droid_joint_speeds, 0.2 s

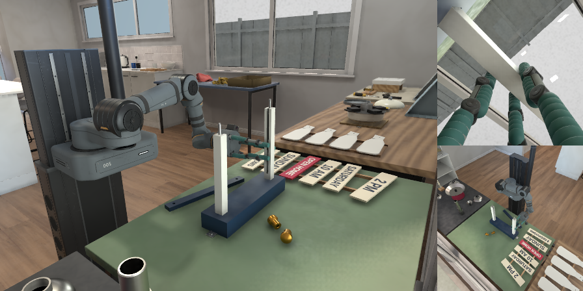R joints -1 -98 73 91 -123 114 128, 456 391 154, 100 5 4, -5 100 2, 37. Torso joints 668. Base. Camera 944 -416 489, -62 71 -32, 76 65 -2

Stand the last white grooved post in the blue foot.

[-0.04, 0.04, 0.14, -0.09, 0.01, -0.01, 0.05, 1.00, -0.001, 0.000, 0.000, 0.00]
